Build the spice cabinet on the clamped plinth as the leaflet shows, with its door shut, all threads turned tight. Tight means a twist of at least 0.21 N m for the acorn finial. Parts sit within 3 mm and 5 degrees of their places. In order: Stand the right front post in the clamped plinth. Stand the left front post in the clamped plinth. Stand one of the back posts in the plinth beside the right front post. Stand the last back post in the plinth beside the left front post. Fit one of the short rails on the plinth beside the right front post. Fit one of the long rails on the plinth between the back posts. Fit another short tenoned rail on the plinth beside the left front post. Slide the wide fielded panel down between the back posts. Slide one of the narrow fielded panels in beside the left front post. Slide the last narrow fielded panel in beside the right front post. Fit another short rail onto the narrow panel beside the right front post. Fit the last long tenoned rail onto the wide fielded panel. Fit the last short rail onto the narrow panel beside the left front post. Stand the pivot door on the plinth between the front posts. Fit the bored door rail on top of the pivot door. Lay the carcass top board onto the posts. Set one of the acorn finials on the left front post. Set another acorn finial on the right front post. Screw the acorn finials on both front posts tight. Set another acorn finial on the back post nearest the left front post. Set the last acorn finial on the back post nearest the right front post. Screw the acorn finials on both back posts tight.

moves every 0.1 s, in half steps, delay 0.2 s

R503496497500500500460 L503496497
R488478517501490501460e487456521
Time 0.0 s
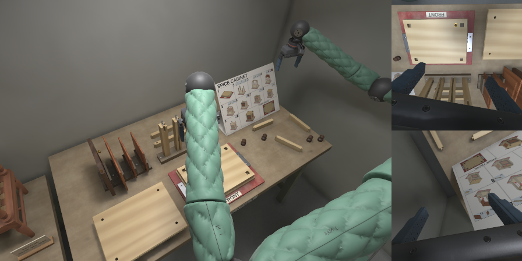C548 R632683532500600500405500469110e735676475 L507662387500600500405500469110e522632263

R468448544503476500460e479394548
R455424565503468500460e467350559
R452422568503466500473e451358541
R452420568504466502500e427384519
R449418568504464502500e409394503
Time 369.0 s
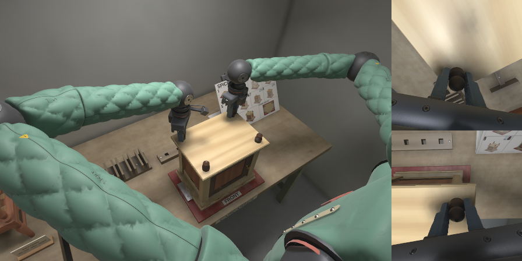C548 R544679433500600500583500555027e669628446 L491679400500600500462500408027e418575309

R499496497500602500500e490510501 L499498497501602498500e497522505
R499496497500600500500 L499498497500600500500
R499496497500600500500 L499498497500600500500e499520509
R499496497500602500500 L499498497500602500500
R499496497500604500500 L499498497500602500500e499520509
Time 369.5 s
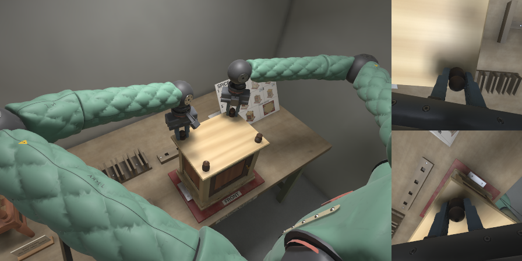C548 R544679433500600500594500465027e669630446 L491679400500600500403500477027e416578308

R499496497500604500500 L499498497500602500500
R499496497500600500500e490508501 L500498496500602500500e499518506
R499496497500602500500 L500498496500602500500
R499496497500602500500 L499498497500602500500e499514506
R499496497500600500500 L499498497500600500500
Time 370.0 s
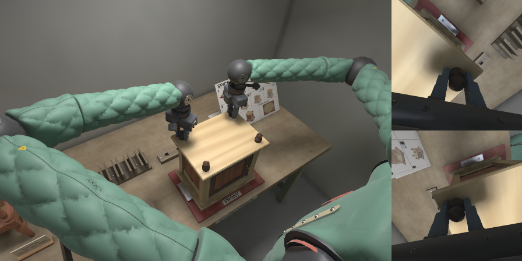C548 R544679433500600500526500403027e669633446 L491679400500600500425500566027e415581307

R499498497500602500500 L501498498500602500500e501516510
R499498497500600500500 L499498497500600500500
R499498497500600500500e491512499 L499498497500600500500e500516507
R499498497500602500500 L499498497500602500500
R499498497500588500500 L499498497500588500500e500514507
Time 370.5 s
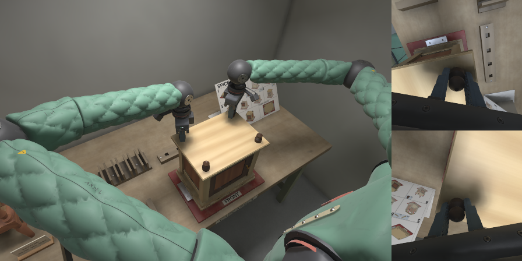C548 R544679433500600500438500422027e669636445 L491679400500600500508500600027e415584307

R499498497500558500500 L499498497500558500500
R499496497500524500500 L500498496500524500500
hold
R499496497500502500500 L499498497500502500500
hold
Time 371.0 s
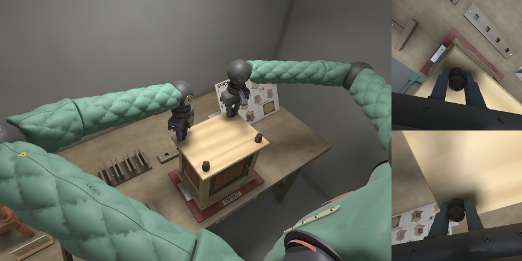C548 R544679433500600500410500456027e669637445 L491679400500600500550500586027e414585307

hold
L500498496500500500513
hold
hold
hold
R499496497500514500500
